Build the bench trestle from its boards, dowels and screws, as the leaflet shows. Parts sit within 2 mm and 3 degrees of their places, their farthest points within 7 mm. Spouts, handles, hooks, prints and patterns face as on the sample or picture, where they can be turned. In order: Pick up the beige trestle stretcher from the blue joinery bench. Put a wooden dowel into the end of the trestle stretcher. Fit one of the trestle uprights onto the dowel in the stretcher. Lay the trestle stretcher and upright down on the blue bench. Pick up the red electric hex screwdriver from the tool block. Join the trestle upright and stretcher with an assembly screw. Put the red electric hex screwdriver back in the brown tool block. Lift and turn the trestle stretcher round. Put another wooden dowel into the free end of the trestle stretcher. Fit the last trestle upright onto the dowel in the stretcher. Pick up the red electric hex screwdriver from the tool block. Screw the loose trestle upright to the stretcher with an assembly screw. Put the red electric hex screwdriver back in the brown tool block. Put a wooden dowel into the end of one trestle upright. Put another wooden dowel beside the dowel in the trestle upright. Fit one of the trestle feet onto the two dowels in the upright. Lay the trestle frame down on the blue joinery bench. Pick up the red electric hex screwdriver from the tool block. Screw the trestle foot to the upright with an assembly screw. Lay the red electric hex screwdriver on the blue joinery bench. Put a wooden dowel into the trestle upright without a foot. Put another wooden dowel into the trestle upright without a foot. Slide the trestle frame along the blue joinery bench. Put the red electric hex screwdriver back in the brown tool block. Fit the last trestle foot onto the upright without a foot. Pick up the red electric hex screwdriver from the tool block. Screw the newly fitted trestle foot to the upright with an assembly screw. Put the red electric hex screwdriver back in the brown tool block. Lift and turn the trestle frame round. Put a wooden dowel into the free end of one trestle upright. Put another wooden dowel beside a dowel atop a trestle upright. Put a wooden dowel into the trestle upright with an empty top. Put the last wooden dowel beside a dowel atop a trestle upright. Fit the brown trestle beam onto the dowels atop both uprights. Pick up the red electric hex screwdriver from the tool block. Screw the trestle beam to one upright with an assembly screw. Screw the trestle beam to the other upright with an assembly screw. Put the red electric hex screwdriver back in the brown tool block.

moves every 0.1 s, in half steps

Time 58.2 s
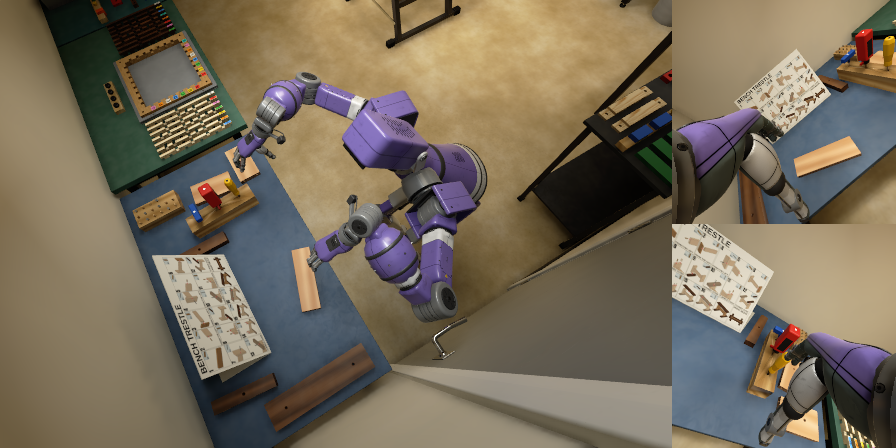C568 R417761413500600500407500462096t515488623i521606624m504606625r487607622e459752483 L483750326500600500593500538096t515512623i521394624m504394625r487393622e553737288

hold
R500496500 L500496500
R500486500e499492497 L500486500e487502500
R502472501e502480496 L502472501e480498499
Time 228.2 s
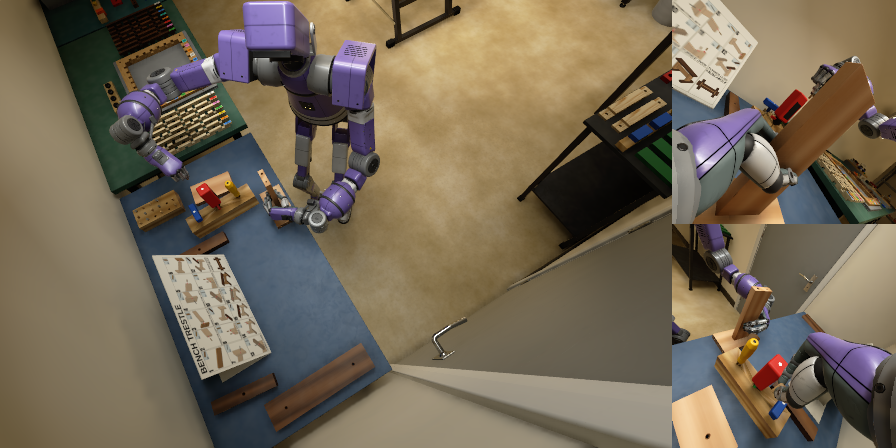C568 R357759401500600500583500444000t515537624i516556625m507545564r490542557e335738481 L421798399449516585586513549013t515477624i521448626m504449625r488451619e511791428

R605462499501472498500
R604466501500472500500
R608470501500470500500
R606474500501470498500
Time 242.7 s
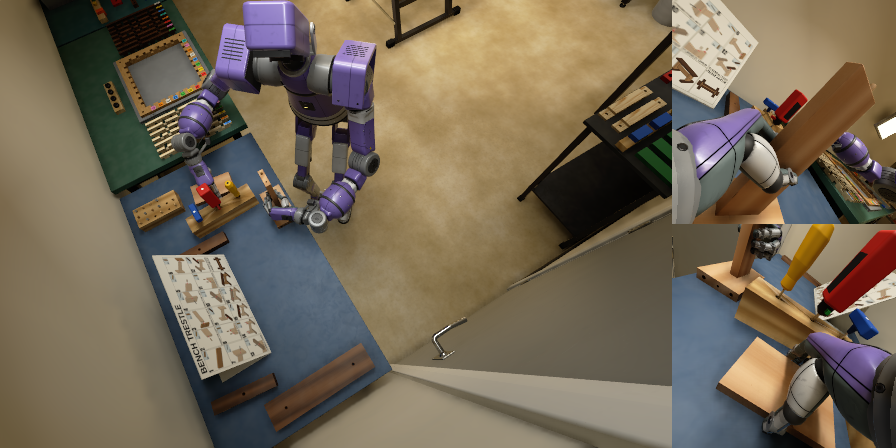C568 R355822422499600500541500409091t515496624i521605625m504600625r488599621e363775513 L421798399449516585586512549013t515476624i521448626m504449625r488451618e511791428

Rt500515502i500490503m500497501r500498500
Rt500531500i500483504m500494501r500497501
Rt501540497i499478503m500489500r500493501
hold
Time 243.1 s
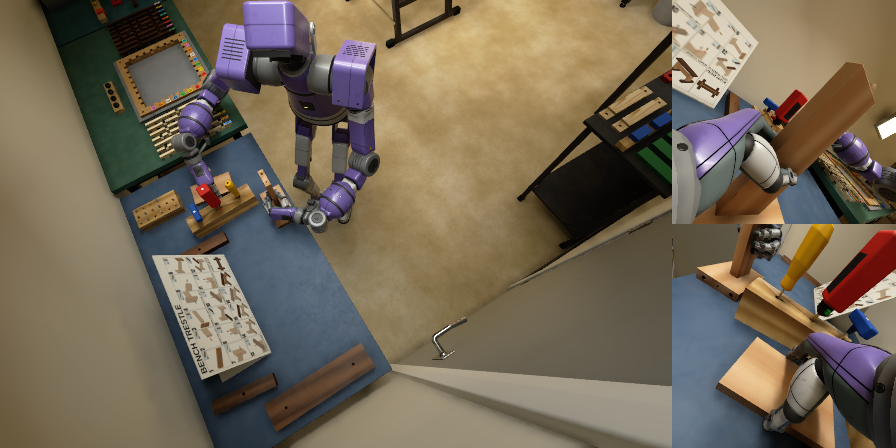C568 R355822422499600500541500409085t516500625i521600626m504599625r487599621e363775513 L421798399449516585586512549013t515476624i521448626m504449625r488451618e511791428

Rt501537497m500489500
Ri500481503
hold
hold
R500478500
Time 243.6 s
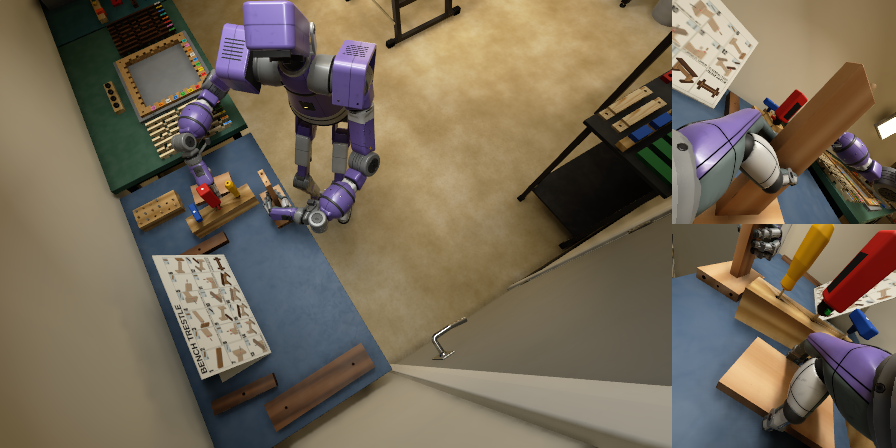C568 R355822422499600500541500409085t516500625i521600626m504599625r487598621e363775513 L421798399449516585586512549013t515476624i521448626m504449625r488451618e511791428

R498454499e488492501
R493430496500494500500e476482494
R488414496500484500500e463470485
R484400492500476500500
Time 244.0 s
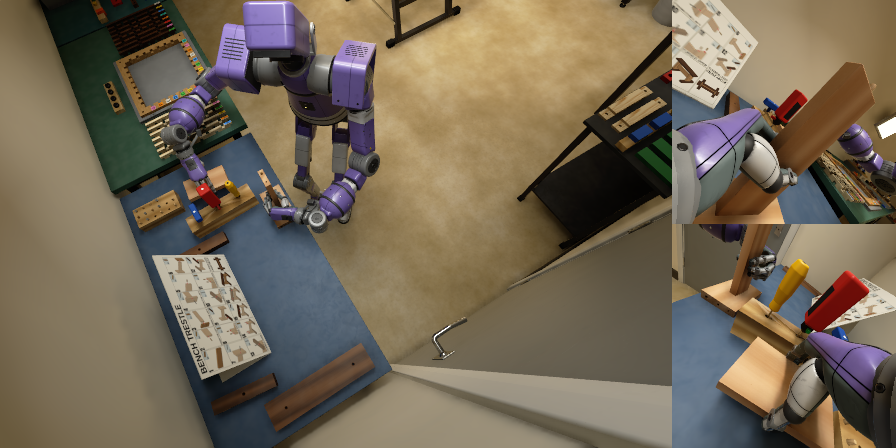C568 R353806421499600500548500412085t516500625i521600626m504599625r487598621e358771512 L421798399449516585586512549013t515477624i521448626m504449625r488451618e511791428

R484394492501470498500
R491390491500464500500
R501392489500462500500
R511398488500462500500
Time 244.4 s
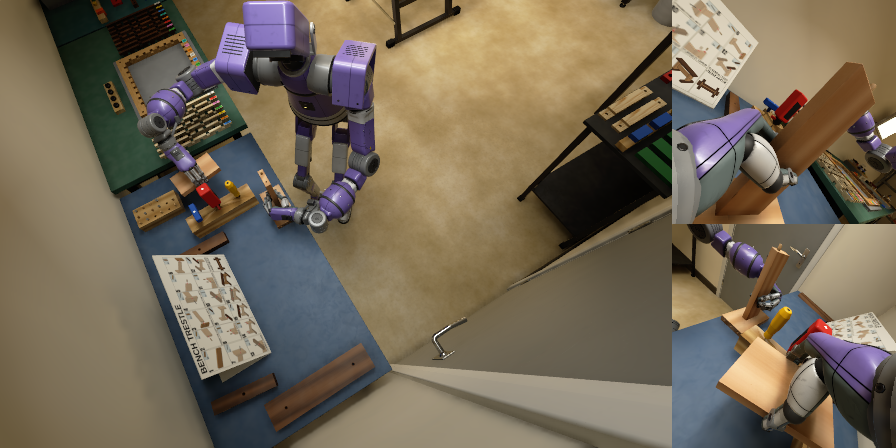C568 R352783419499600500569500428085t516500625i521600626m504599625r487598621e346759504 L421798399449516585586512549013t515476624i521448626m504449625r488451618e511791428

R521406486501462498500
R531412485501462498500
R536416483500462500500
R542426481500464500500t499537497i500481503
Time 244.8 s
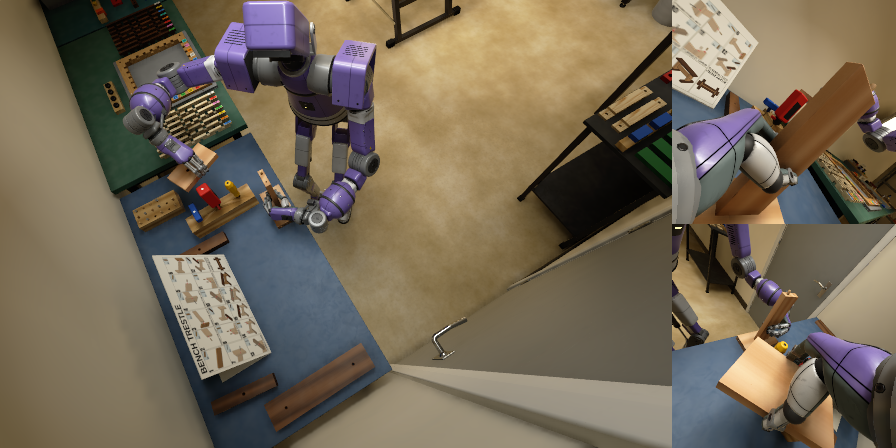C568 R359765416499600500587501451085t516500625i521600626m504599625r487598621e338745494 L421798399449516585586512549013t515476624i521448626m504449625r488451618e511791428

R546434481500466500500e486472436
R552438478500466500500e498504418
R561438471498464499500e505508401
R564442468498464499500e508490404
